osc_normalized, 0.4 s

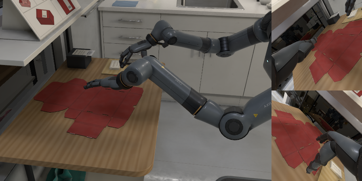R 683 -221 899, 20 6 -98, 93 29 20, 96, tips 17 -13 122, 29 106 123, 6 107 125, -18 107 121. L 736 92 900, 19 -10 -98, -85 48 -21, 27, tips 59 -102 74, 33 -139 101, 6 -153 101, -22 -144 98. Base. Camera 529 997 1487, 10 -85 -51, -99 -12 1

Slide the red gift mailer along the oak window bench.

[0.000, 0.000, 0.000, 0.000, 0.000, 0.000, 0.06, 0.353, 0.628, -0.241, 0.030, 0.233, -0.182, 0.000, 0.241, -0.097, -0.021, 0.187, -0.104, 0.000, 0.000, 0.000, 0.000, 0.000, 0.000, 0.45, 0.011, 0.003, 0.000, 0.000, 0.000, 0.000, 0.000, 0.000, 0.000, 0.000, 0.000, 0.000, 0.000, 0.000, 0.000]
